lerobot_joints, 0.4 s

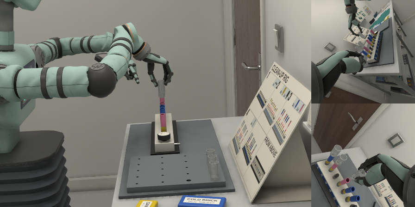R joints 91 30 -55 95 86 -105 93, 539 43 194, 7 2 -100, 95 31 7, 18, tips 13 23 105, 21 53 106, 5 54 105. L joints 9 89 4 122 122 -53 -8, 429 288 145, 17 -20 -97, -62 74 -26, 0, tips 28 -65 80, 24 -92 102, 5 -34 53. Torso joints 237. Base. Camera 549 -1659 576, -2 97 -26, 100 0 -7
{"right_j1.pos": 91.0, "right_j2.pos": 30.5, "right_j3.pos": -55.2, "right_j4.pos": 95.4, "right_j5.pos": 85.7, "right_j6.pos": -105.4, "right_j7.pos": 93.2, "right_grip.pos": 22, "right_thumb_x.pos": 12.7, "right_thumb_y.pos": 23.3, "right_thumb_z.pos": 104.7, "right_index_x.pos": 20.5, "right_index_y.pos": 53.2, "right_index_z.pos": 105.5, "right_middle_x.pos": 5.1, "right_middle_y.pos": 54.0, "right_middle_z.pos": 105.2, "left_j1.pos": 9.2, "left_j2.pos": 88.7, "left_j3.pos": 3.7, "left_j4.pos": 122.1, "left_j5.pos": 122.2, "left_j6.pos": -52.7, "left_j7.pos": -7.7, "left_grip.pos": 0, "left_thumb_x.pos": 27.7, "left_thumb_y.pos": -65.5, "left_thumb_z.pos": 79.6, "left_index_x.pos": 24.2, "left_index_y.pos": -92.2, "left_index_z.pos": 102.1, "left_middle_x.pos": 4.5, "left_middle_y.pos": -33.6, "left_middle_z.pos": 53.5, "t1.pos": 237.5, "forward.pos": 0.0, "left.pos": 0.0, "turn_left.pos": 0.0}

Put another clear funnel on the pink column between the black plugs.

{"right_j1.pos": 90.6, "right_j2.pos": 30.5, "right_j3.pos": -55.3, "right_j4.pos": 95.7, "right_j5.pos": 85.2, "right_j6.pos": -105.1, "right_j7.pos": 93.2, "right_grip.pos": 3, "right_thumb_x.pos": 14.1, "right_thumb_y.pos": 32.5, "right_thumb_z.pos": 102.6, "right_index_x.pos": 18.5, "right_index_y.pos": 46.2, "right_index_z.pos": 103.5, "right_middle_x.pos": 4.7, "right_middle_y.pos": 51.4, "right_middle_z.pos": 104.4, "left_j1.pos": 9.2, "left_j2.pos": 88.7, "left_j3.pos": 3.7, "left_j4.pos": 122.1, "left_j5.pos": 122.2, "left_j6.pos": -52.7, "left_j7.pos": -7.7, "left_grip.pos": 0, "left_thumb_x.pos": 27.8, "left_thumb_y.pos": -66.4, "left_thumb_z.pos": 79.3, "left_index_x.pos": 24.4, "left_index_y.pos": -92.1, "left_index_z.pos": 102.0, "left_middle_x.pos": 4.5, "left_middle_y.pos": -34.1, "left_middle_z.pos": 53.2, "t1.pos": 237.5, "forward.pos": 0.0, "left.pos": 0.0, "turn_left.pos": 0.0}
